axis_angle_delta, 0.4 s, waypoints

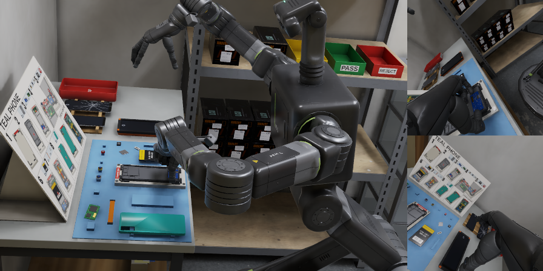R 451 -225 253, 0 0 -100, 100 0 0, 96, tips 15 -12 123, 21 106 124, 4 106 125, -13 107 122, -28 104 102. L 399 19 21, -1 0 -100, 5 100 0, 24, tips 16 -20 107, 17 -74 108, 6 -45 65, -10 -41 58, -22 -41 52. Base. Camera 548 1324 886, -15 -86 -48, -99 11 11

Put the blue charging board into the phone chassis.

right position: 0.0 0.0 0.0
left position: 0.0 -0.1 -0.6; rotation: -0.09 0.55 0.83 2.5; gripper: 0.9; thumb: 0.0 -0.4 -0.1; index: 0.1 0.5 -0.1; middle: 0.0 0.0 0.0; ring: 0.0 0.0 0.0; little: 0.1 0.1 0.0
base: 0.0 0.0 0.0
